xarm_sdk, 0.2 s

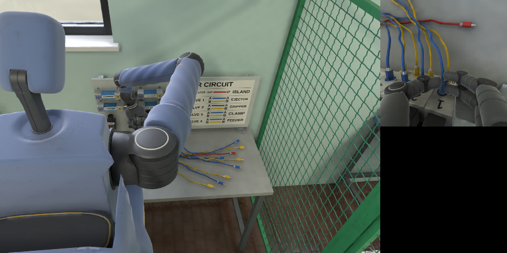R 848 -163 118, 10 -24 -97, -2 97 -24, 3, tips 0 -15 159, 15 8 162, -15 13 161. Base. Camera -428 -253 1289, 73 -11 -68, -11 -99 5
arm.set_servo_cartesian([848.3, -162.8, 118.4, -166.0, 5.2, -177.7])
arm.set_gripper_position(17)
arm.move_thumb(0.0, -14.8, 158.9)
arm.move_index(15.2, 8.5, 161.7)
arm.move_middle(-15.2, 12.9, 161.1)
base.move(0.0, 0.0, 0.0)

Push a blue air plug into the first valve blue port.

arm.set_servo_cartesian([859.1, -163.1, 119.2, -166.0, 5.5, -177.9])
arm.set_gripper_position(0)
arm.move_thumb(0.0, 4.1, 146.3)
arm.move_index(15.2, -9.2, 150.5)
arm.move_middle(-15.2, -4.9, 151.1)
base.move(0.1, 0.0, 0.0)
